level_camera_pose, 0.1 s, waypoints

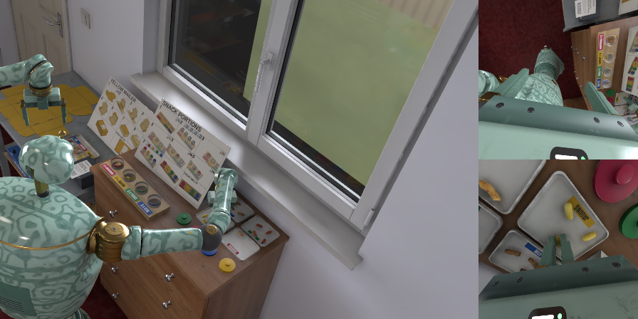R 144 1437 1295, 0 100 -1, -98 0 -20, 11. L -516 1073 1322, 0 100 0, 95 0 32, 110. Base. Camera 2404, 10 65 75, 99 -16 0
R536859574500600499402500480011 L371768580500600500595500532110 B500500500

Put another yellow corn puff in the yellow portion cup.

R536852574500600499402500480009 L371768581499600499595501532110
